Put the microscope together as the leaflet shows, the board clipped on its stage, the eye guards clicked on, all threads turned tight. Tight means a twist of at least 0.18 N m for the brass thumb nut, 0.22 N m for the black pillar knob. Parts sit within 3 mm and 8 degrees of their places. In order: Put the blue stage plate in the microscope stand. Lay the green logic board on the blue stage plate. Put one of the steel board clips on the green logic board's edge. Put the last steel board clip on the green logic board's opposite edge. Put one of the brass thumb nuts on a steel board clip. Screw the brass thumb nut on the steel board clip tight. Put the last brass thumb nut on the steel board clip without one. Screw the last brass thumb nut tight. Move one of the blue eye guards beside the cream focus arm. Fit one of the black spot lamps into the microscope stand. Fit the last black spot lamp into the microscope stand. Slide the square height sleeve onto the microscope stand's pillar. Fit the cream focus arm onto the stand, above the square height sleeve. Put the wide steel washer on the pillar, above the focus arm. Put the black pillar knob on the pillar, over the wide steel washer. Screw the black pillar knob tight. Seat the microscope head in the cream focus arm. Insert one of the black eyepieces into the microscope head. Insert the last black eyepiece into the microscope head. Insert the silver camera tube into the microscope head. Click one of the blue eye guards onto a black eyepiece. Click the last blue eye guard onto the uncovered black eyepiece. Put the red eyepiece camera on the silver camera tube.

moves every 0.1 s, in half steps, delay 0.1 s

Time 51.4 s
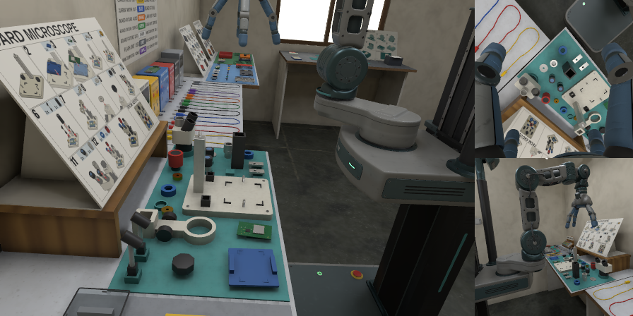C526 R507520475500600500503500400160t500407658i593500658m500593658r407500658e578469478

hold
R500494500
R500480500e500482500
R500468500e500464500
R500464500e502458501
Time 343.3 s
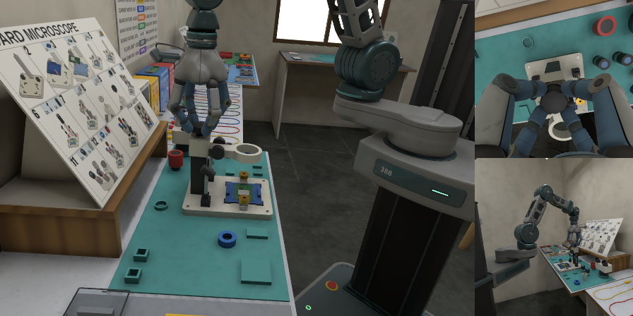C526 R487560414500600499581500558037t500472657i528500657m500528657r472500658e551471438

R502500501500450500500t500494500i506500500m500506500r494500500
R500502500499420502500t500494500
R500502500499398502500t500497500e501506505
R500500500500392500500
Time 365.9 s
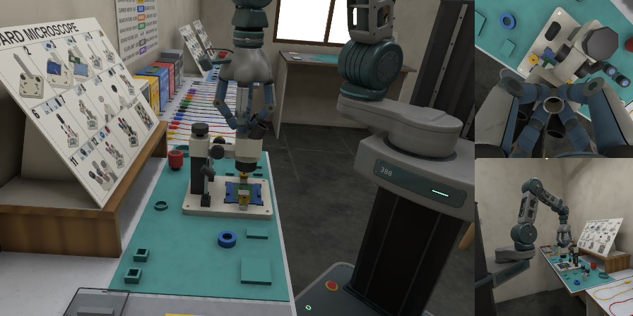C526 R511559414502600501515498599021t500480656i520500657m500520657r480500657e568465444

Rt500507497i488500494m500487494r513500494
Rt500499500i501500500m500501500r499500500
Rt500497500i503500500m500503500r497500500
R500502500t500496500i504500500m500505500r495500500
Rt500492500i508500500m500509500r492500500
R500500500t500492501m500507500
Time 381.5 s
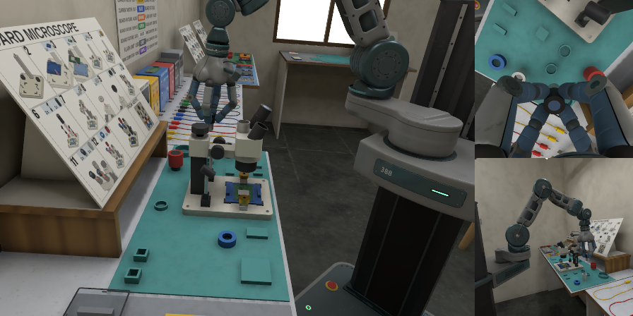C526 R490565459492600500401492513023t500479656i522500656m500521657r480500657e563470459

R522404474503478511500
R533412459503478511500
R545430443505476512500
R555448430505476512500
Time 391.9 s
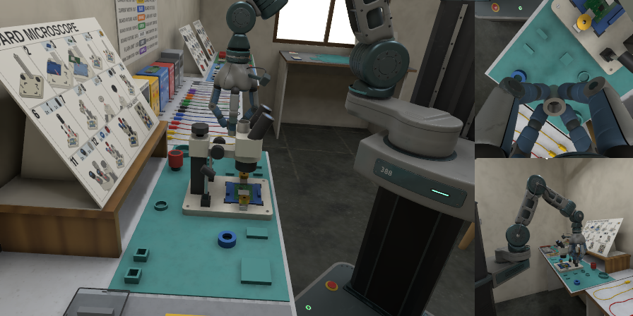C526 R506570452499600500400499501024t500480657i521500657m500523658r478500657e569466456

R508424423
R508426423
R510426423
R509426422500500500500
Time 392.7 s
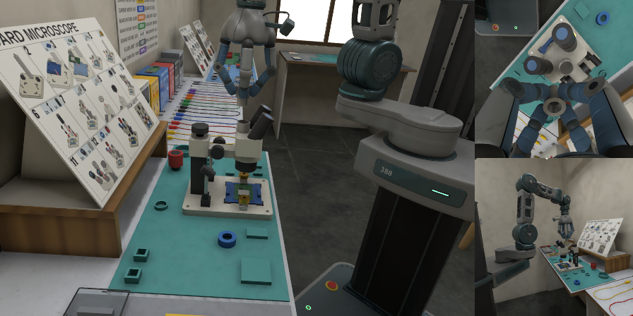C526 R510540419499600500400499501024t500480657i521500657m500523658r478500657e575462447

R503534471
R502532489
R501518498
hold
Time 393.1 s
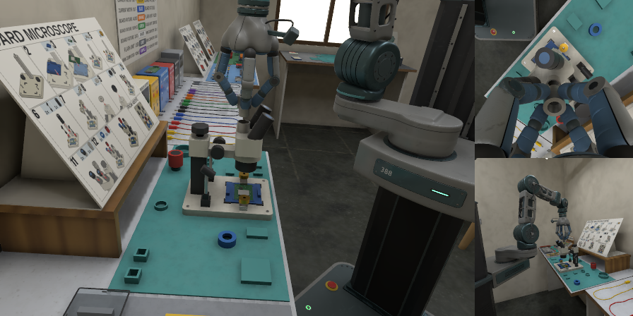C526 R511546414500600500400500501024t500480657i521500657m500523658r478500657e573463445

hold
R502502501499500502500
R503504502498500503500
R504504500
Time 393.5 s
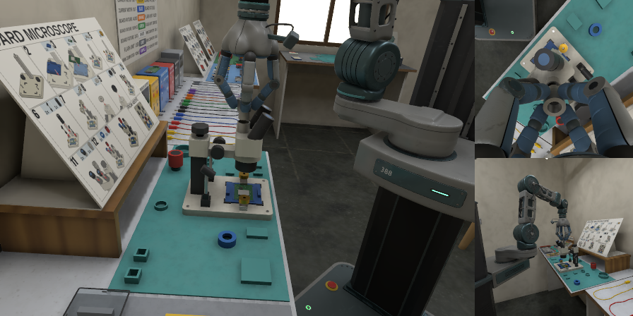C526 R511547414498600499400498501024t500480657i521500657m500523658r478500657e574463445

R504504500498500503500
R503506499
R500506500
R500506500
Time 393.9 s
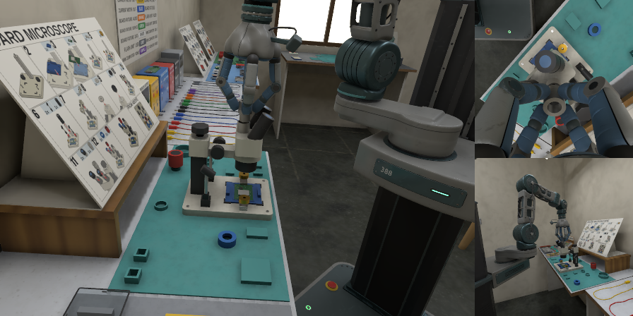C526 R511548414497600499400497501024t500480657i521500657m500523658r478500657e575462446

R500508500
hold
hold
hold
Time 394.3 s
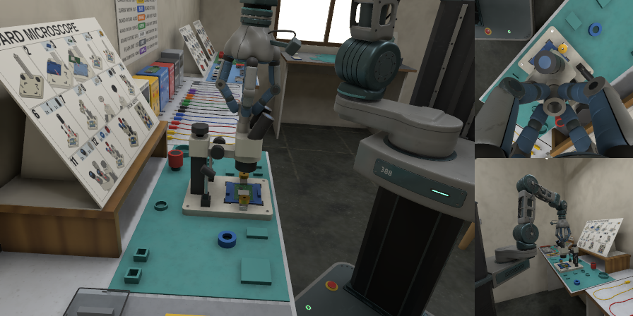C526 R511549414497600499400497501024t500480657i521500657m500523658r478500657e575463446

R500508500
R500516500e494504503
R500518500e494504503
R502514501e495504501
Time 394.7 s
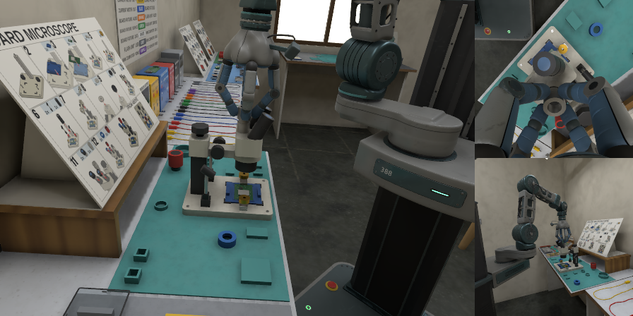C526 R511552414497600499400497501024t500480657i521500657m500523658r478500657e574463446

R501510498
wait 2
Rt500507497i489501495m500487494r511501495
Rt500502499i496500498m500496498r504500498
Rt500499500i501500500m500501500r499500500
Rt500497500i503500500m500503500r497500500
Rt500495500i505500500m500505500r495500500
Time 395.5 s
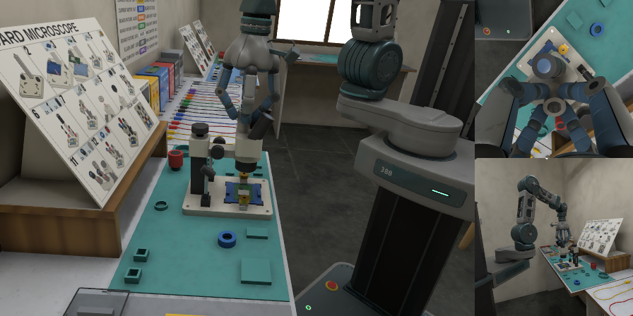C526 R511553414497600499400497501027t500478658i522500658m500524658r477500657e573463446

Rt500488500i511500500m500511500r489500500
Rt500491500i509500500m500507500r492500500
hold
Ri502500500r499500500
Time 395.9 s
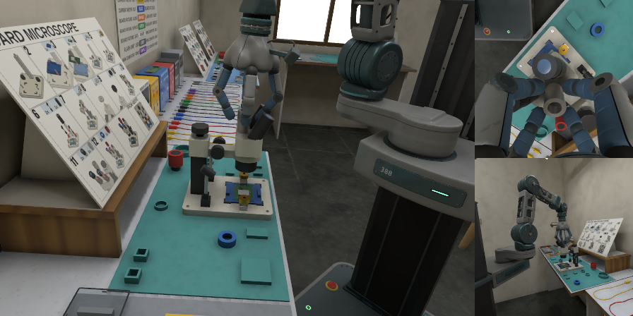C526 R511553414497600499400497501046t500468658i532500658m500533658r468500657e573463446

hold
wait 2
R500496500
R500480500
R501462498
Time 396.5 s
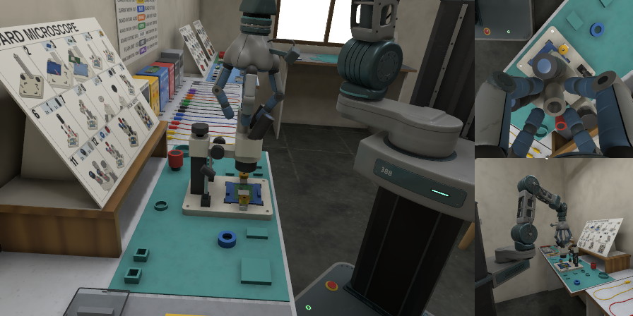C526 R511550414497600499400497501046t500468658i533500658m500533658r467500657e574463446

R499446486500504500500
R497444466500508500500
R492470435501512498500
R487502411501516498500
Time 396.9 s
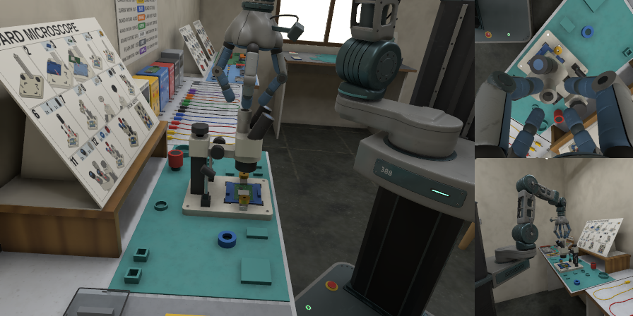C526 R511542407497600499400497507046t500468658i533500658m500533658r467500657e573463444

R485528403501520498500
R487542407501520498500
R488554414498520499500
R488564421498522499500
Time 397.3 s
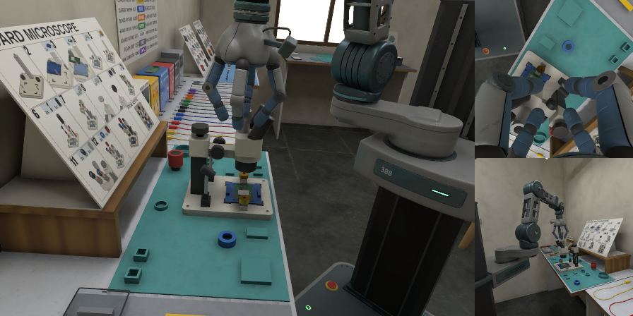C526 R508550387499600500402499521046t500468658i533500658m500533658r467500657e563465431

R490576434500522500500
R493588449500520500500
R495596465497520501500e463530460
R496600479497520501500e465534468
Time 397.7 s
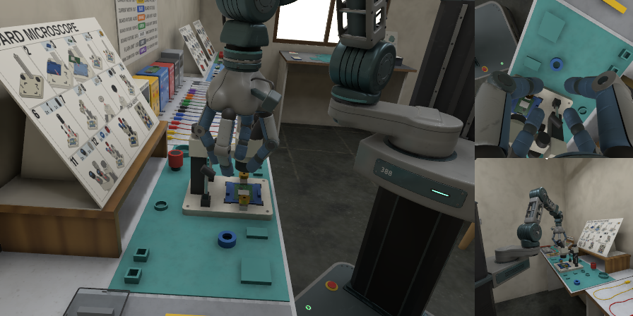C526 R506571375500600500408499538046t500468658i533500658m500533658r467500657e554471419

R500600493497520501500
R501598498500518500500
R499586502500514500500
R498572503497512501500
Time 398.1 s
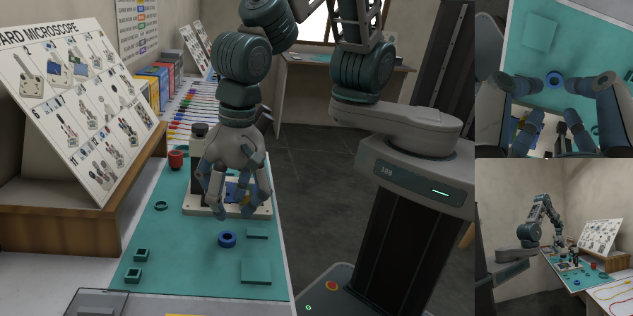C526 R506588374500600501412500548046t500468658i533500658m500533658r467500657e546478412

R501554503
R502536501499502502500
R500516500
R500506500
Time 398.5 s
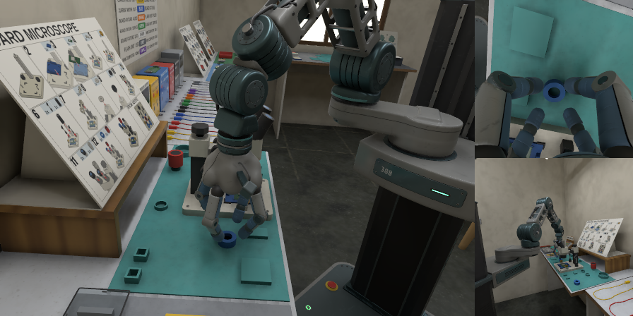C526 R506597374500600500414500551046t500468658i533500658m500533658r467500657e544481409

hold
hold
R500512500
R498526499
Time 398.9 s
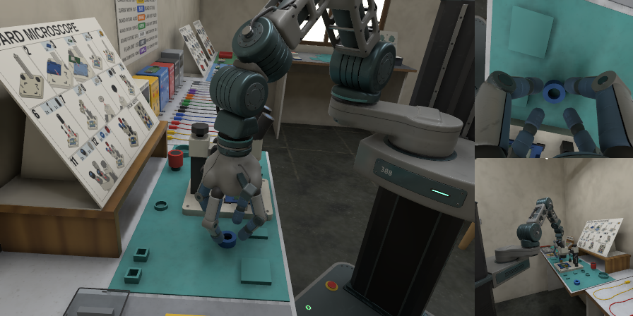C526 R506598374499600500414500551046t500468658i533500658m500533658r467500657e543482409

R498530499
R500526500
hold
R499504502
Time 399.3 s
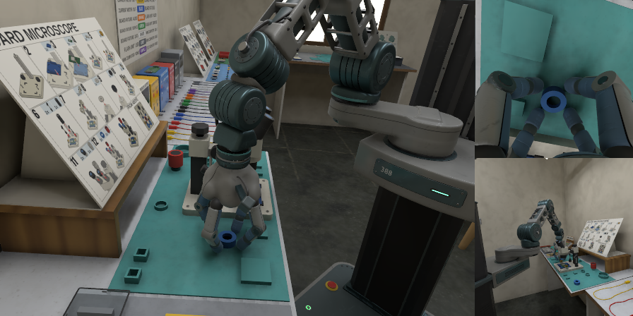C526 R506603374500600500414500551046t500468658i533500658m500533658r467500657e541484407

hold
R500500500
Rt500505500i495500500m500494500r505500500
hold
Rt500505500i495500500m500494500r505500500
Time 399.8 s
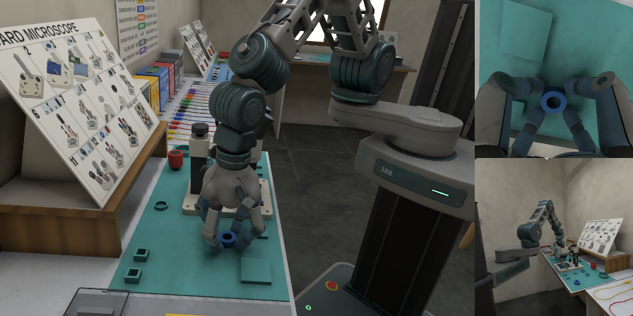C526 R505603374499600500414500551037t500472658i529500658m500528658r471500657e541484407

Rt500505500i495500500m500494500r505500500
Rt500505500i495500500m500494500r505500500
Rt500503500i495500500m500497500r505500500
Rt500502499i498500499m500497498r502500499
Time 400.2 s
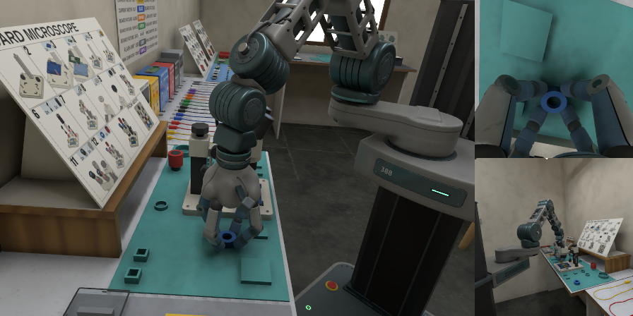C526 R505603374499600500414499551032t500475658i525500658m500526658r474500658e541484407

Rt500506497i492500496m500490495r508500496
Rt500511495i485500493m500483492r515500493
Rt500513494i482500491m500480491r519500491
R500496500
R500482500
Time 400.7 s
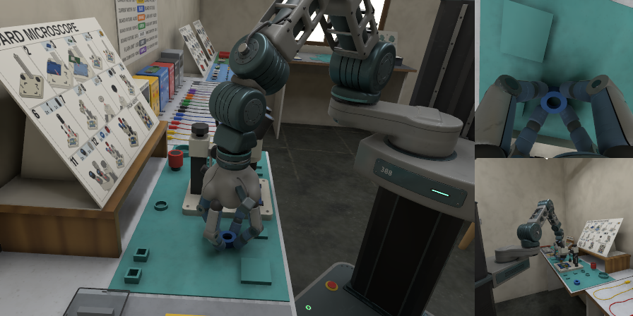C526 R506603374500600500414500551029t500476657i524500657m500524657r475500657e541484407

R500462500
R500436500501494503500i483500492
R500416500500486507500e541462533
R502404501501480510500e549460538
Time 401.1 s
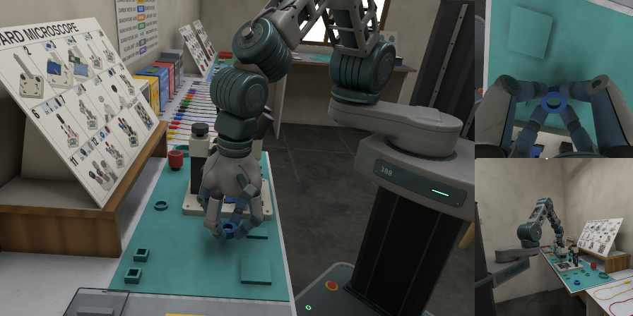C526 R505593374498600500412498548029t500476657i524500657m500524657r475500657e547478412

R502400501502474513500
R504400500504470516500
R507400504506470517500
R514402513507470516500
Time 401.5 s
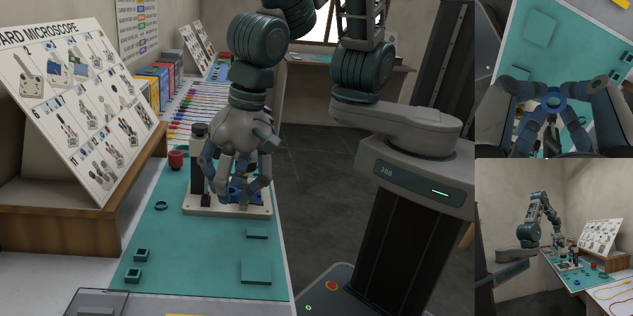C526 R506569375485599500405486528029t500476657i524500657m500524657r475500657e559469420

R519408523507470516500
R528418535507470516500
R539428548509470517500
R547440562510472518500
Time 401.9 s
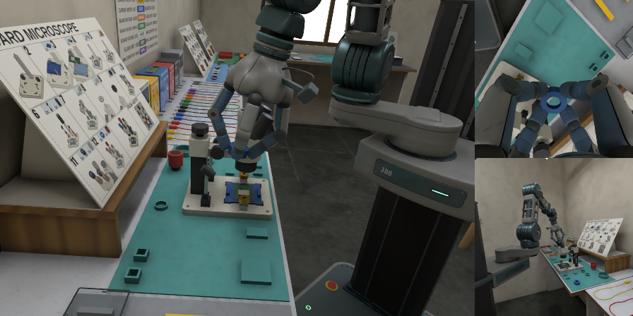C526 R510552381475597499403475508029t500476657i524500657m500524657r475500657e572463433

R552452570511472516500
R555464576511472516500
R552476577513474514500
R542494571512478512500
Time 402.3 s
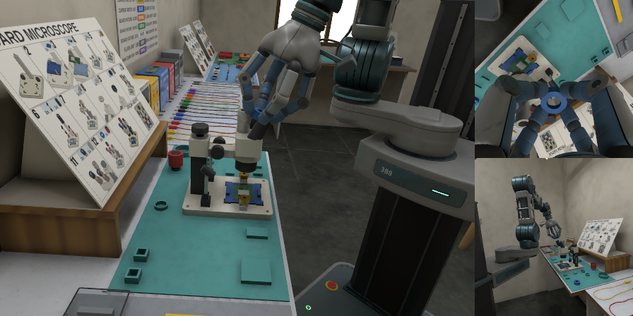C526 R523542398462592499409462484029t500476657i524500657m500524657r475500657e584462454

R528508558509484508500e528504558
R510520534506490506500
R498524515
R495518501
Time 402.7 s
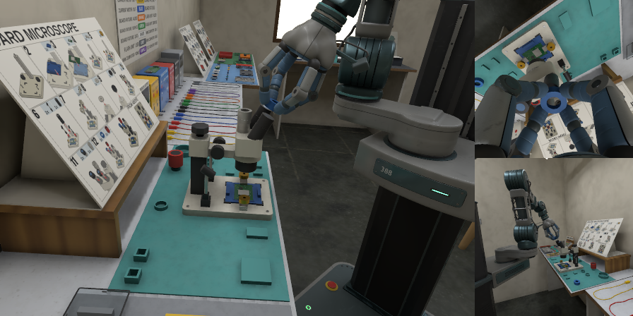C526 R526545406457590500413458475029t500476657i524500657m500524657r475500657e588463462

hold
hold
hold
R497504501
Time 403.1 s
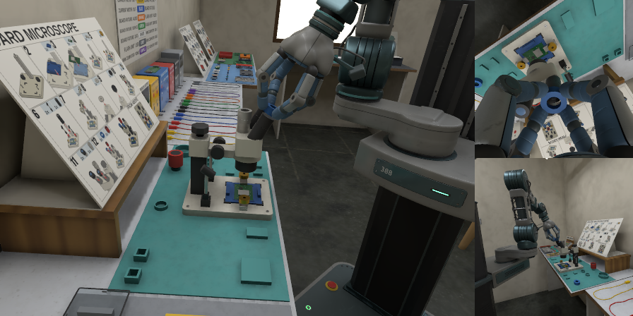C526 R525546406457590500412459475029t500476657i524500657m500524657r475500657e588463461

R499506502502500501500
R497506501
R496506500
R496508500
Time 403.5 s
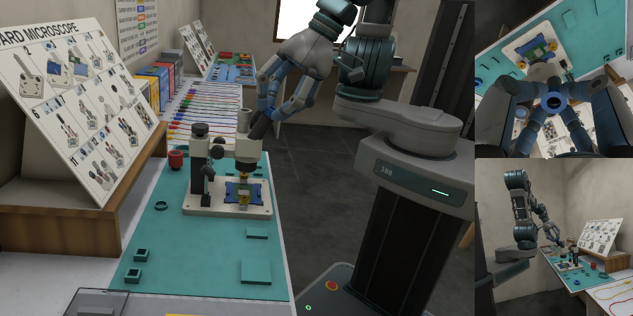C526 R525547406457590501413459475029t500476657i524500657m500524657r475500657e587463460

R497506501
hold
R500502500
hold
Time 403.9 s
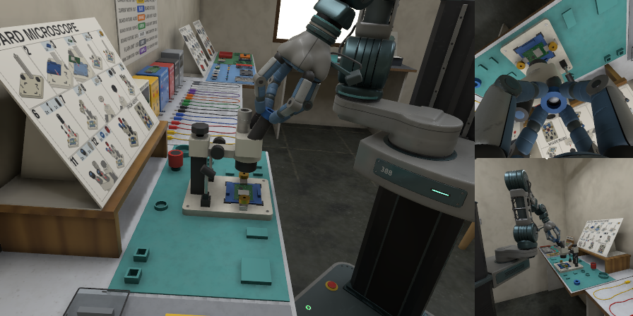C526 R524548406457590501413459475029t500476657i524500657m500524657r475500657e587463460

R500500500
Rt500515493i479500489m499476488r523500488
R498504499t500524487i465500478m499463477r536500477
R496508500t500530482i458500470m499456468r543500468
R496510500i458500469m499456467r543500468
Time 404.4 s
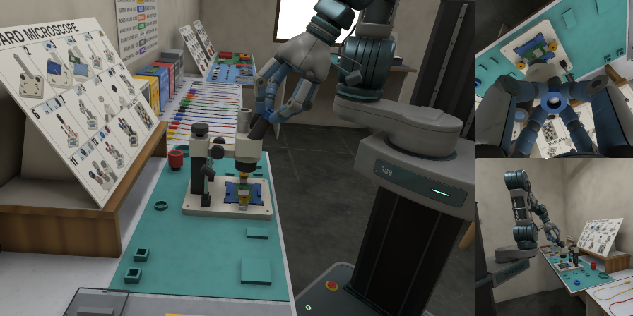C526 R524549406457590501413459475028t500477656i523500657m500524657r476500657e587462459

R495510501i458500469e506496490
R495514501e505496487
R494518503500500500500e503498488
R492518502
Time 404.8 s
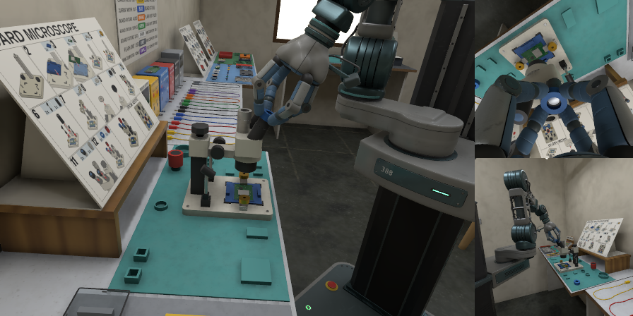C526 R523550406456590500413458475027t500477656i523500656m500524657r476500656e588462458

hold
hold
R496512502
R499506502
R501502503
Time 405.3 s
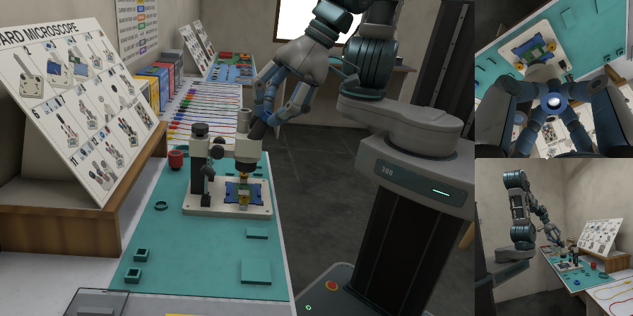C526 R524550406456590500413458475028t500477656i523500656m500524657r476500656e588462458

R502496501
R503492502
R506488501
hold
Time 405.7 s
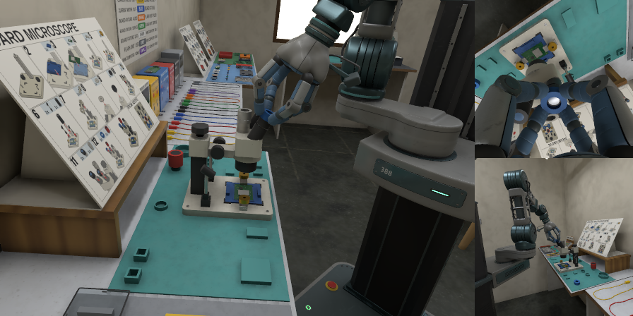C526 R524549406457590500413458475028t500477656i523500656m500524657r476500656e589462459

hold
hold
R500504500
R497508501
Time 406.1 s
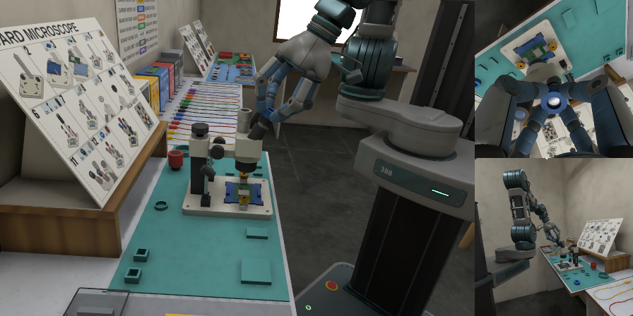C526 R524548406457590500413458475028t500477656i523500656m500524657r476500656e589462459

R496510500
R496508500
R497504501
hold
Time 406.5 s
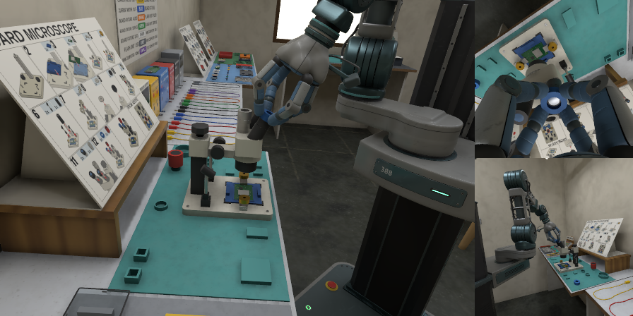C526 R524550406457590500413458475028t500477656i523500656m500524657r476500656e588462458

hold
Rt500516492i476500487m500475486r524500487
Rt500501500i499500500m500501500r499500500
Rt500498500i502500500m500502500r498500500
Rt500496500i504500500m500504500r496500500
Rt500494500i506500500m500506500r494500500
Rt500493500i507500500m500507500r493500500
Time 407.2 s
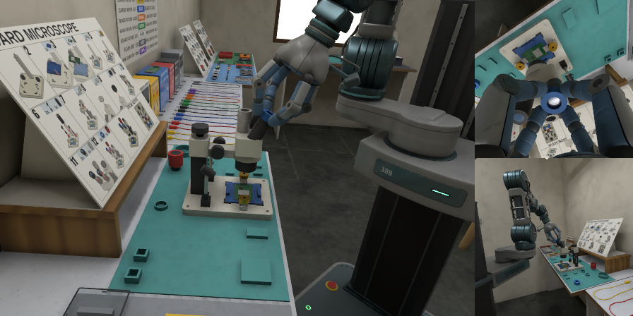C526 R524550406457590500413458475035t500473657i527500657m500528657r473500657e588462458

Ri505500500m500504500r496500500
Rt500498501r498500501
hold
hold
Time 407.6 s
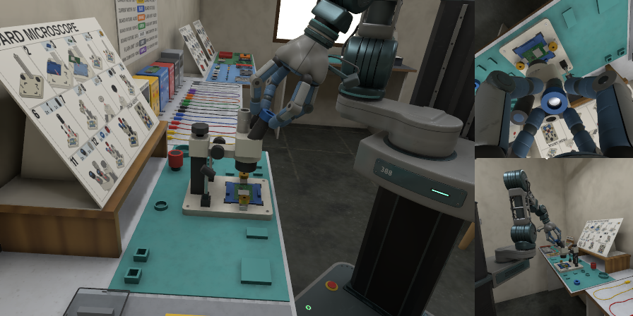C526 R524550406457590501413458475046t500468658i533500657m500532657r467500657e588462458

R505490499
R514474499
R530472515499502497500
R546488543500504493500
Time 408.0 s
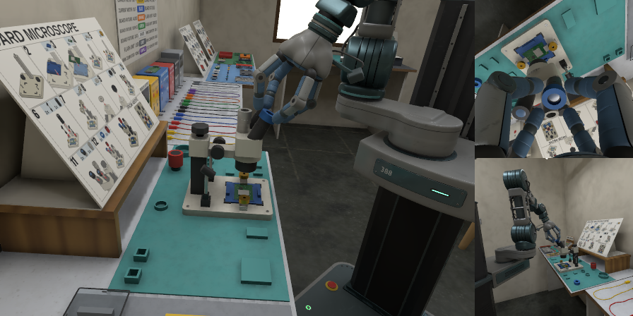C526 R527546407457591500412459475046t500468658i533500657m500532657r467500658e590463462

R557512566499506490500
R558534576498506487500e567506551
R551548579497508485500e587498525
R548552581497508485500e590494504
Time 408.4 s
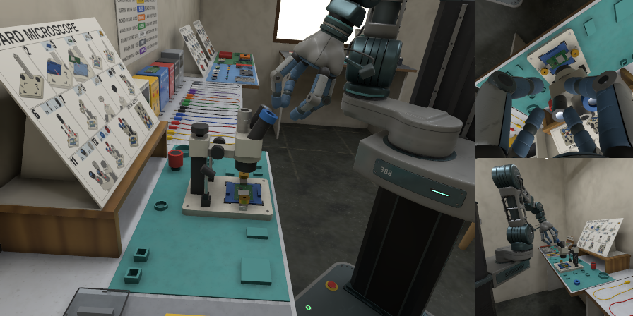C526 R539552422465594501408466480046t500468658i533500657m500532657r467500658e603464472

R534554580496508484500e579492484
R520558584496508484500e553490464
R501560586496510484500e517490452
R482558587497510485500e477496456
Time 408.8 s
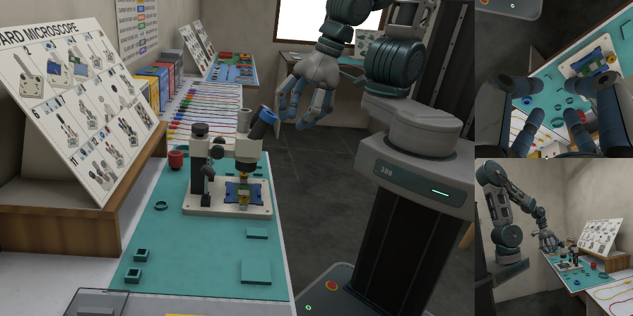C526 R543564440476597501404476487046t500468658i533500657m500532657r467500658e613462466

R465556584497510485500
R450552577497508485500
R440550574499508486500
R435548571501508487500
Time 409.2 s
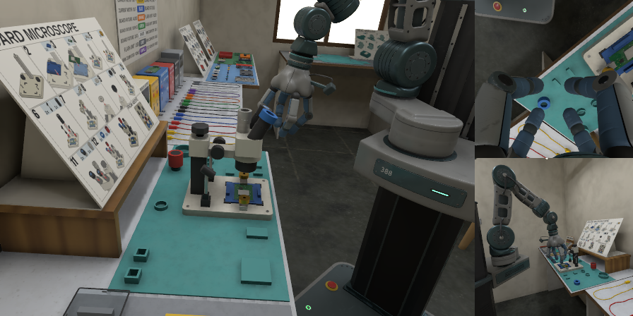C526 R533577459489599500401489494046t500468658i533500657m500532657r467500658e597464462

R436550567500508488500
R437556565500510488500
R445558554502508489500
R459558539502506492500e424544516
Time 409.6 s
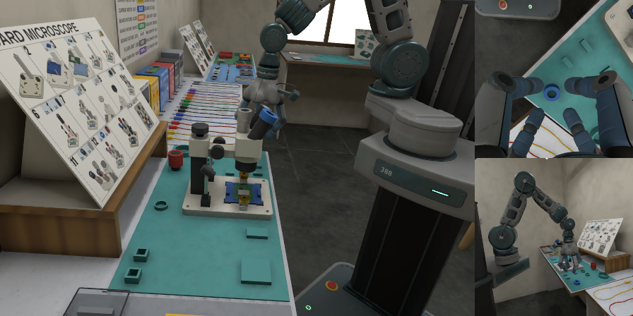C526 R522587471498600499400498499046t500468658i533500657m500532657r467500658e574471467

R475552523500504496500e448538514
R490540508501502498500e469526505
R496526500
hold
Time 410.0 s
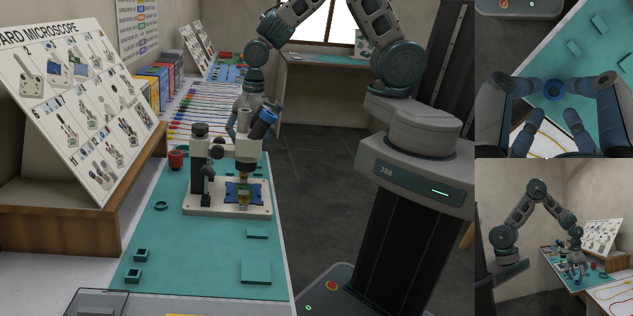C526 R519597474501600499400501501046t500468658i533500657m500532657r467500658e566477469

hold
hold
R500514500
R500528500
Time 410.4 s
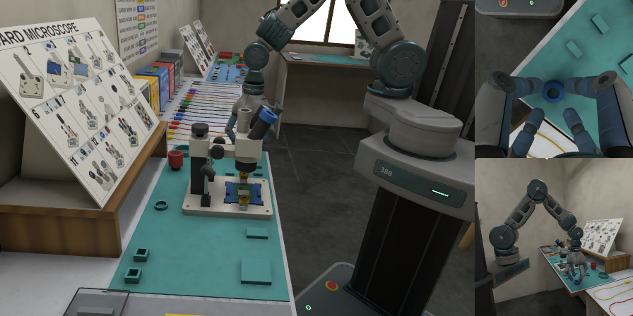C526 R519599474500600500400500501046t500468658i533500657m500532657r467500658e565478468

R502530501
R500524500
R502514501
R500504500
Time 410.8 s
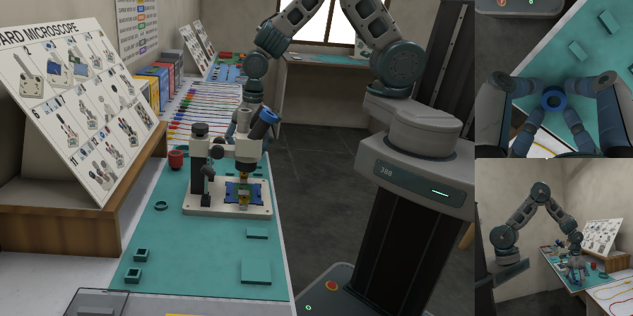C526 R519603474500600500400500501046t500468658i533500657m500532657r467500658e562481469

hold
hold
Rt500506500i496500501m500495500r506500500
hold
Rt500506500i496500500m500495500r506500500
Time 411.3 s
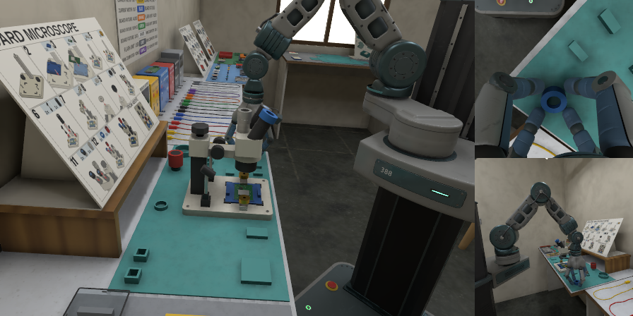C526 R519603474500600500400500501038t500472658i530500658m500529657r471500658e562480469

Rt500506500i494500500m500495500r506500500
Rt500506500i494500500m500495500r506500500
Rt500501500i495500500m500499500r506500500
Rt500503499i498500499m500497499r503500499
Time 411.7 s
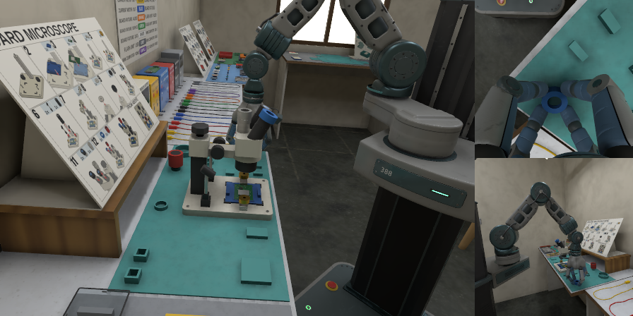C526 R519603474500600500400500501032t500476659i526500658m500527658r475500659e562480469

Rt500507496i492500496m500490496r510500495
Rt500512495i485500493m500483493r516500492
Rt500514493i481500491m500480490r520500490
R499490497t500513494
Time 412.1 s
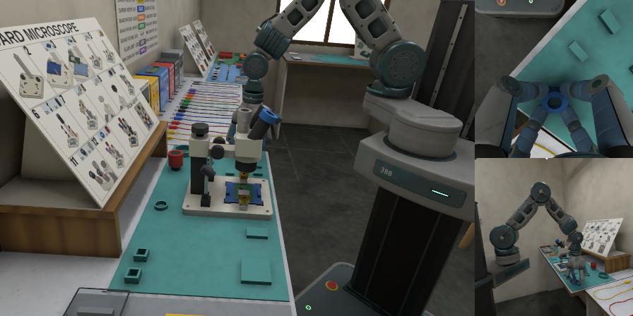C526 R519603474500600500400500501029t500477657i525500657m500526658r476500658e562480469

R500474496499498502500
R504452486500492504500m500481491
R510434471502486508500
R512422456503480511500
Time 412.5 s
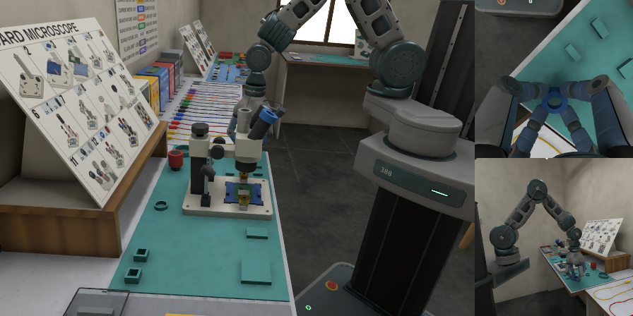C526 R519594470497600500400497496029t500478657i524500657m500526657r476500658e570474467

R516418445502474513500
R517418438501472514500
R519420437503472515500
R518422434505472515500
